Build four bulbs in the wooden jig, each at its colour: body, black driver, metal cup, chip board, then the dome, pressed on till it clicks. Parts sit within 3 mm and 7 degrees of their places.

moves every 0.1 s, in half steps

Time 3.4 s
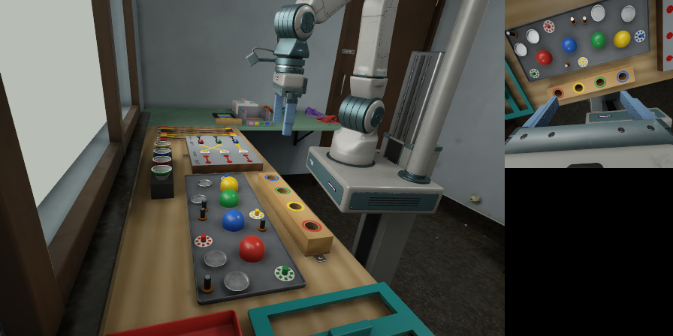C522 R519542411500600500489500599110e580443459

R500500500500500500460
R488504503
R470510506500498500500
R443520512
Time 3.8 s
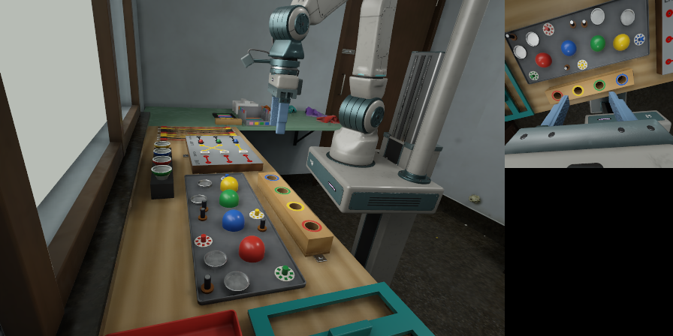C522 R514543411500600499488500599070e578444458

R418528517500498500500
R401532521500498500500
R393530524500498500500
R390528524500498500500
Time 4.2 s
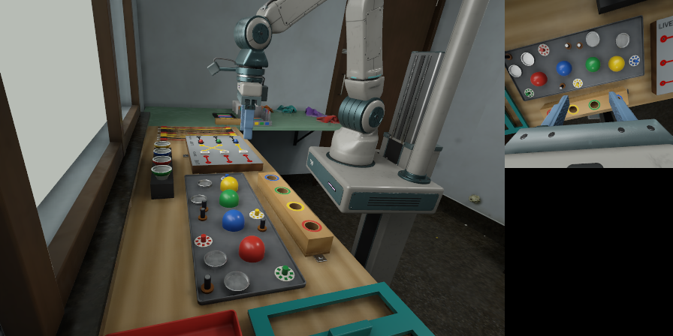C522 R494550416500600500487500599070e564447451

R390528524501496502500
R390530524
R390530524
R390530524500498500500
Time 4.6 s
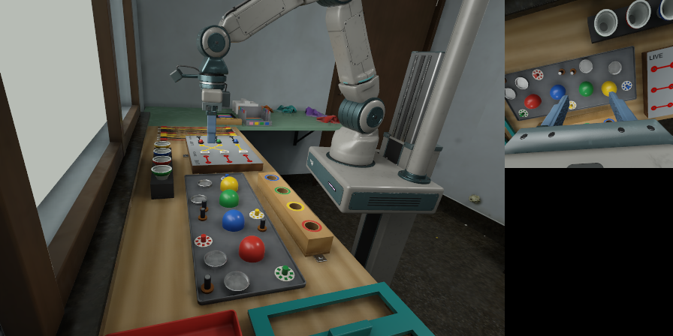C522 R471556421500600500485500599070e546455447

R393532524500496500500
R395534523
R395538523499498503500
R398548521499498503500
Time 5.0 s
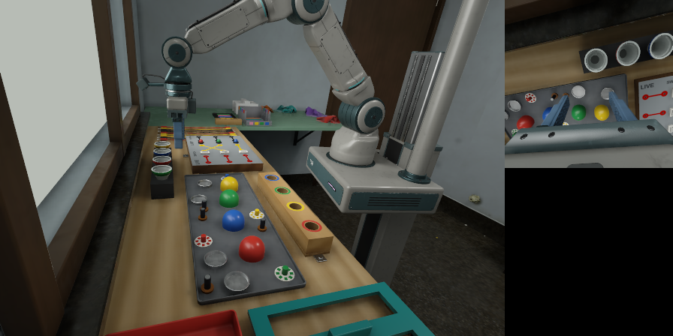C522 R448563426500600500483500599070e528468446

R407558520500496500500
R431558513
R461552507
R485532503499498503500
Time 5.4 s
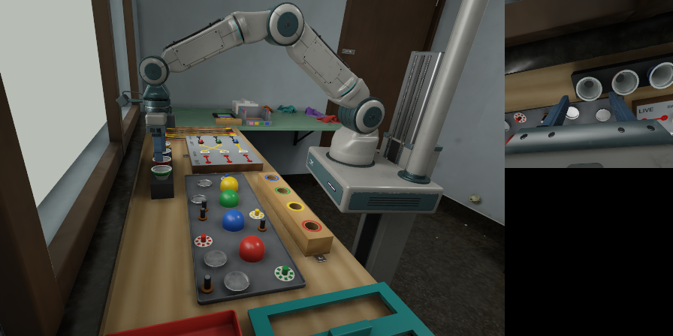C522 R436575429501600500481500598070e515482446

R496514501
hold
hold
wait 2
R502510499
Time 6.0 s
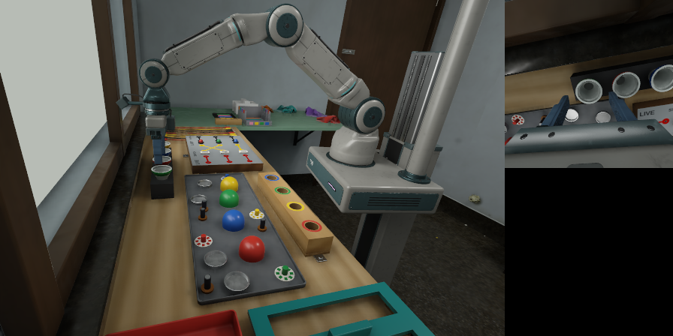C522 R435576429500600500481500598070e515483446

R503524501
R503536501
R501540502
R503540501
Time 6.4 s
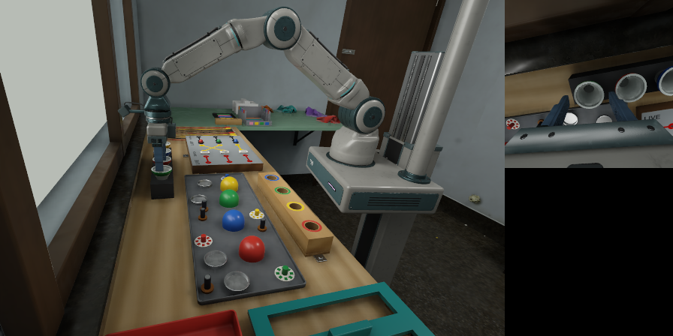C522 R436582429500600500481500598070e513485446

R500534500
R500520500
hold
hold
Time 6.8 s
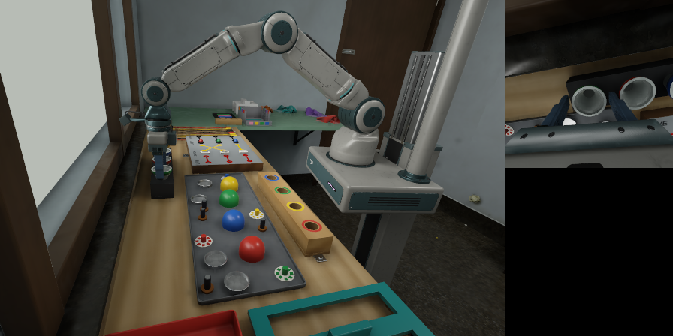C522 R436587429500600500481500598070e512487445

R500498500500500500482
R500500500
hold
hold
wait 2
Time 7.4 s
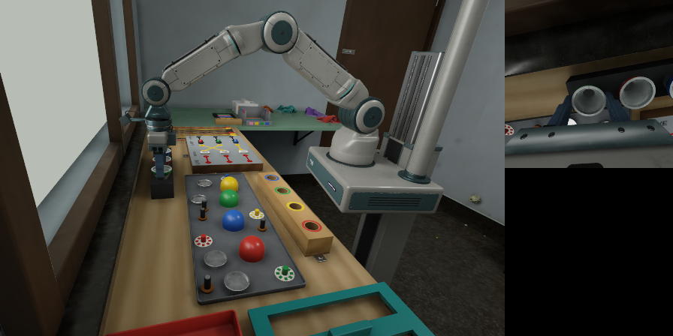C522 R436587429500600500481500598057e512487445

R500482500
R500462500
R500434500
R507422500
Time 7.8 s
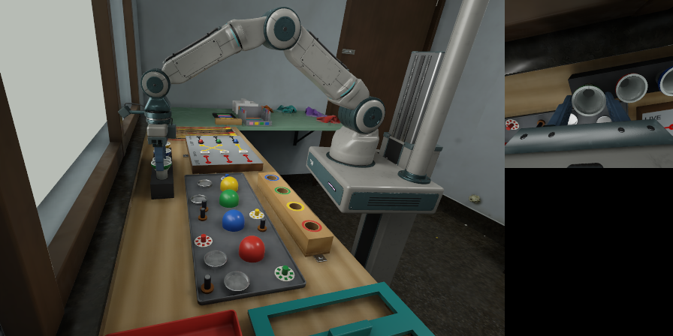C522 R436580429500600500481500598057e514484446

R537426497
R572444495
R595464494
R605478494
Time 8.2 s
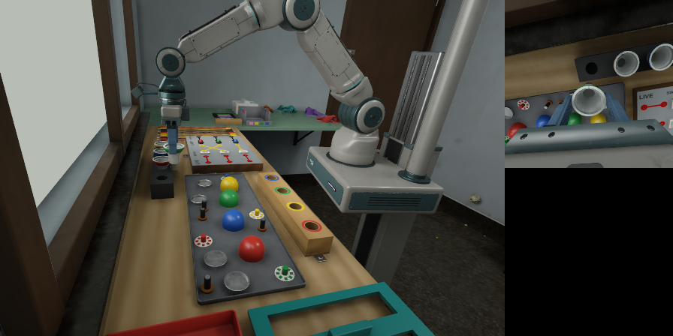C522 R449567428499600500481500598057e525470447

R608490492
R608492492
R608496492
R608498495
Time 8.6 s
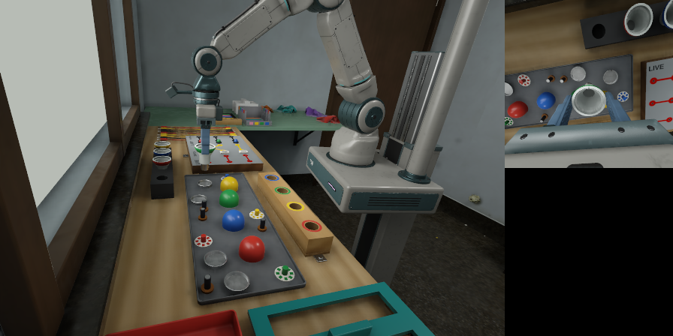C522 R471566426499600500481500598057e541458448

R609500493
R606502493
R606504493
R606506493
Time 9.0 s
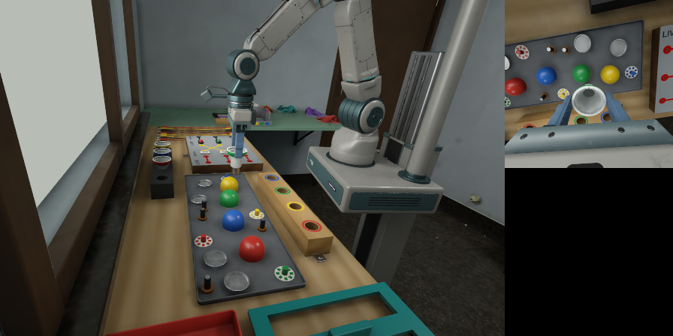C522 R494566424499600500481500598057e555450450

R608510492
R608512492
R604516492
R593520495
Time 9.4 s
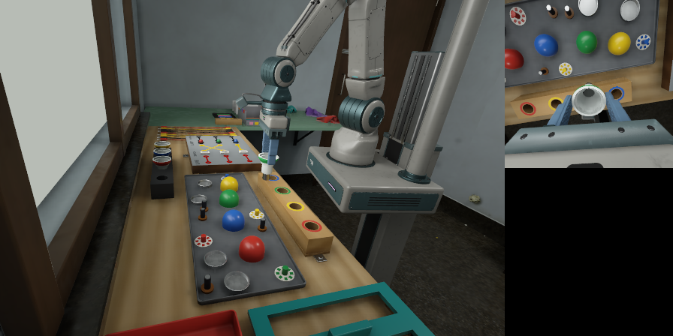C522 R516569423500600500481500598057e568446453

R570524496
R544524497
R521516498
hold
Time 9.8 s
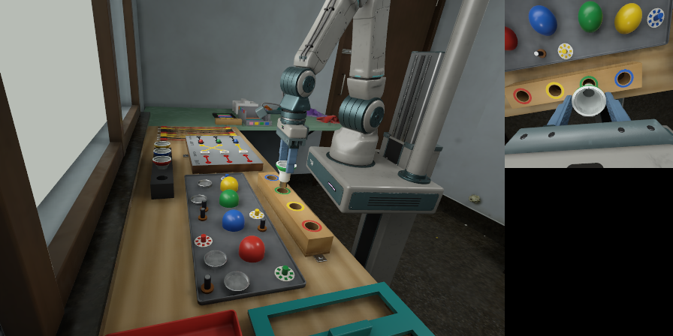C522 R527574422500600500481500598057e571445453

hold
hold
R498520501
R498540501
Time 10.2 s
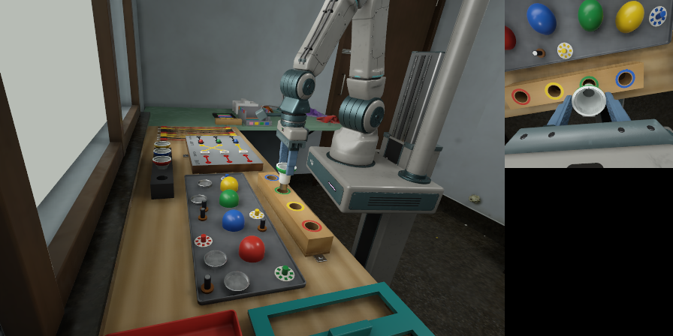C522 R527576422500600500481500598057e569446452

R498548501
R498544501
R500538500
R500532500
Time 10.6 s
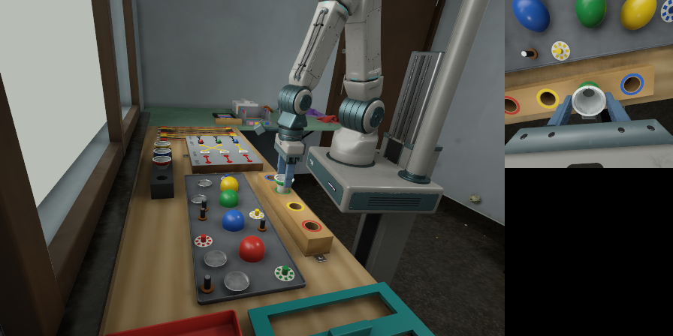C522 R526585422500600500481500598057e561449447

R500520500
hold
R501500502
hold
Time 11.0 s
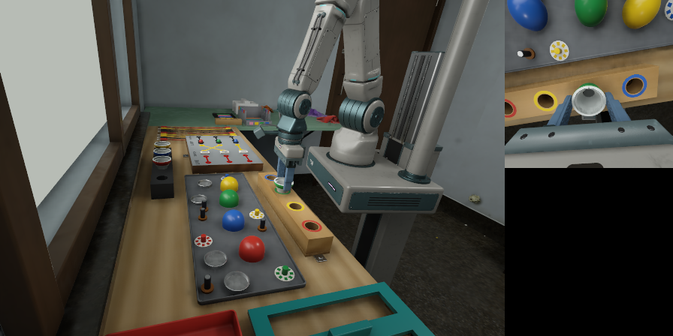C522 R527587422500600500481500598057e559450445

hold
hold
R500500500500500500513
hold
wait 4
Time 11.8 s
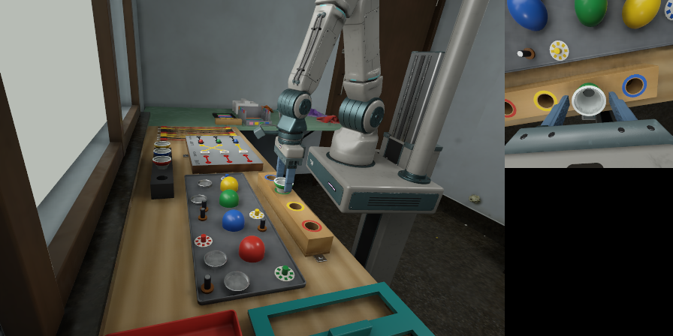C522 R527587422500600500481500598070e559450445

hold
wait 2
R500480500
R494460502
R469450514
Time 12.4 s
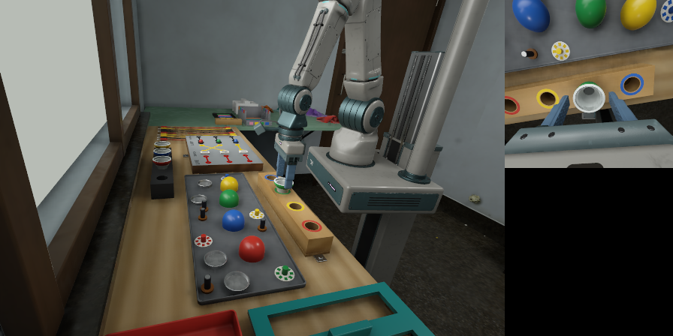C522 R526583422500600500481500598070e562448448

R437454528
R409466540
R398476545
R393484546
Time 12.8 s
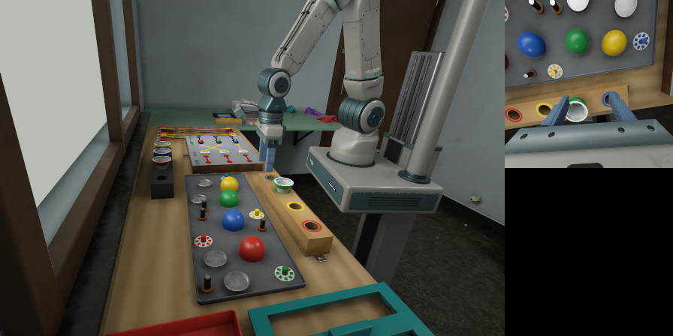C522 R510575430500600500481500598070e560448452

R392486547
R392490547
R392494547
R393496546
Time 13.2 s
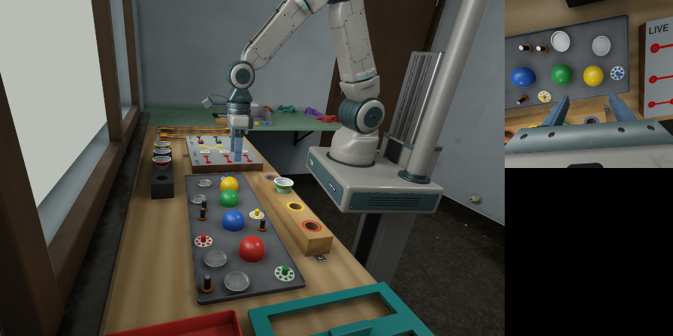C522 R487573440500600500481500598070e548453454

R392496547
R392498547
R392500547
R395500548e434548509
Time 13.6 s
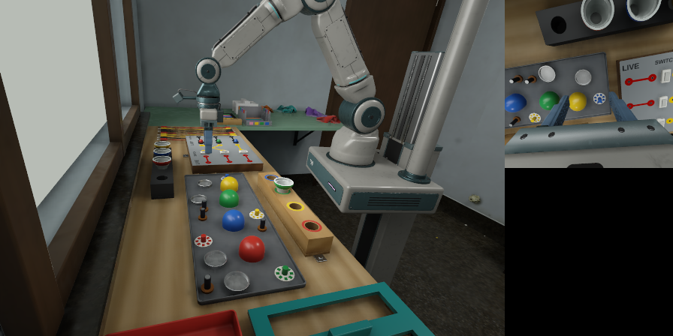C522 R464572450500600500481500598070e534461457

R395502548
R392506547
R392508547
R393512546
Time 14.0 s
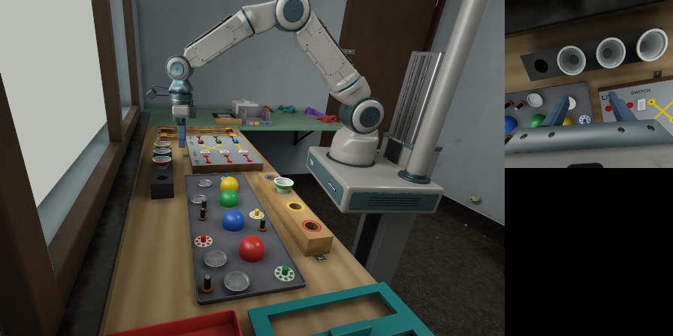C522 R442573460500600500481500598070e519474460

R401516543
R423522533
R450522522
R477514509
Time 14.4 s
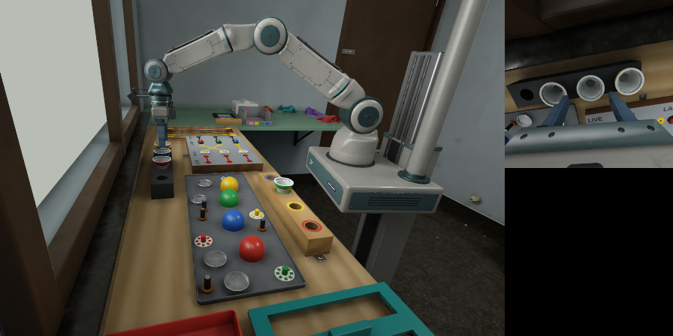C522 R425577467500600500481500598070e508489464

R492504503
hold
hold
R500520500
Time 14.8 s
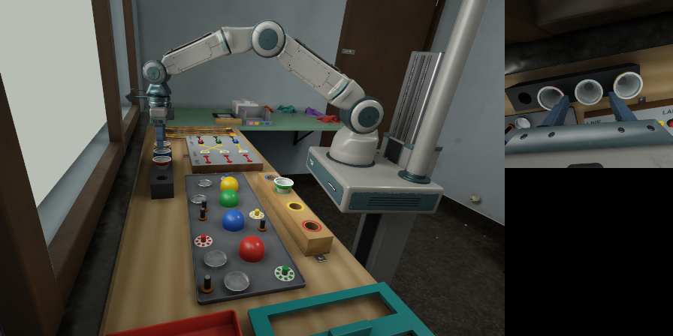C522 R425578467500600500481500598070e507490464

R500540500
R500546500
R500536500
R500518500
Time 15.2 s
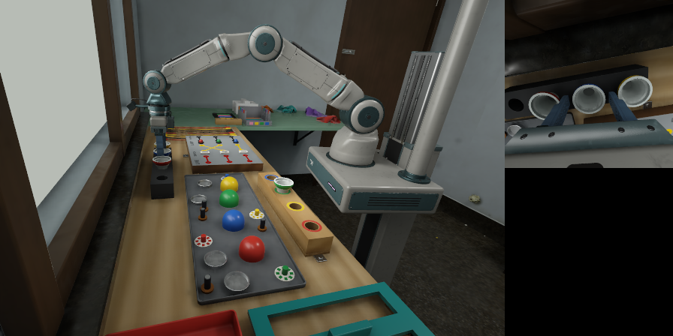C522 R424586467500600500481500598070e505493464

hold
hold
R502500499500500500482
hold
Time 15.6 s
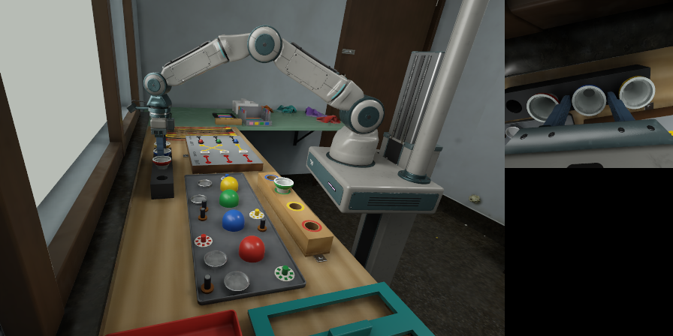C522 R424587467500600500481500598057e505493464

R500500500
hold
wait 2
R500482500
R500462500
